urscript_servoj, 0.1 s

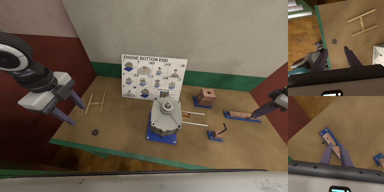R joints 96 81 -114 68 -82 74 -50, 393 -634 73, -1 0 -100, -59 81 0, 28. L joints 113 67 -107 129 100 -88 -40, 345 271 196, 0 0 -100, 98 -17 0, 62. Torso joints 387. Base. Camera 146 -2 550, 63 -1 -77, -2 -100 0
servoj([1.6825, 1.4081, -1.9865, 1.1868, -1.4392, 1.2999, -0.8692]) # right
rq_move(199) # right
servoj([1.9809, 1.1763, -1.8695, 2.2454, 1.7452, -1.5396, -0.7028]) # left
rq_move(132) # left
set_torso([0.387])
set_base([0.000, 0.000, 0.0000])

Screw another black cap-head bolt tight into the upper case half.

servoj([1.6559, 1.4047, -1.9929, 1.1900, -1.4297, 1.2668, -0.8653]) # right
set_base([0.000, 0.000, -0.0003])
